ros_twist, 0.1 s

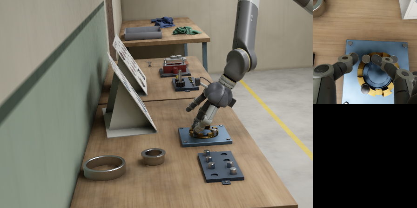R 596 250 59, 57 10 -82, 20 -98 2, 27, tips 0 -26 176, 30 123 158, 0 24 178, -30 118 163. Base. Camera 433 1893 612, 18 -95 -27, -98 -17 -6

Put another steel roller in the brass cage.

twist: {linear: {x: -0.030, y: 0.092, z: 0.078}, angular: {x: 0.01, y: -0.17, z: 0.63}}
gripper: {position: 0.027}
thumb: {thumb_x: 0.000, thumb_y: 0.000, thumb_z: 0.000}
index: {index_x: 0.000, index_y: 0.000, index_z: 0.000}
middle: {middle_x: 0.000, middle_y: 0.000, middle_z: 0.000}
ring: {ring_x: 0.000, ring_y: -0.011, ring_z: 0.008}
cmd_vel: {linear: {x: 0.000, y: 0.000}, angular: {z: 0.00}}
